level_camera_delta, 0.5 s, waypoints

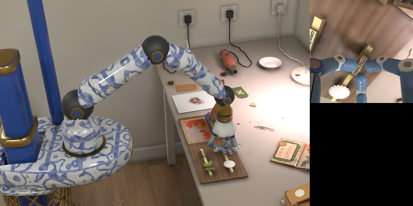R 196 1261 1564, 2 100 0, 99 -2 17, 15, tips 0 -16 133, 13 7 132, -14 8 132. Base. Camera 1292, -3 55 84, 100 6 0

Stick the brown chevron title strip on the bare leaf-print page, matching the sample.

R441495546500501500498t500502500i500500500m501499500 B500500500
